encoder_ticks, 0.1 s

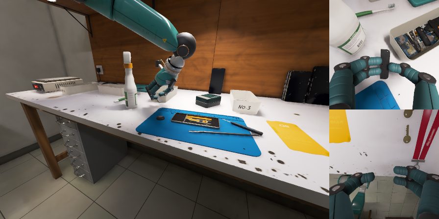R joints 82 67 -41 111 -97 104 -45, 488 -232 838, 1 -2 -100, 25 -97 3, 35, tips 0 -27 129, 12 26 130, -12 26 130. L joints 117 67 -106 97 -113 87 41, 581 375 795, 19 60 -78, 95 -32 -2, 12, tips 0 17 129, 12 -12 131, -12 -13 131. Torso joints 368. Base. Head 34 21. Camera 170 52 930, 77 53 -35, 56 -83 0
2983,2809,1577,3316,943,3232,1539,35,0,-27,129,12,26,130,-12,26,130,3382,2810,839,3150,760,3036,2517,12,0,17,129,12,-12,131,-12,-13,131,368,0,0,2048,2439,2283

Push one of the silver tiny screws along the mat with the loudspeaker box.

2984,2809,1577,3316,943,3232,1539,35,0,-27,129,12,26,130,-12,26,130,3384,2828,831,3190,713,3005,2475,10,0,15,129,12,-12,130,-12,-12,130,368,0,0,2048,2438,2283
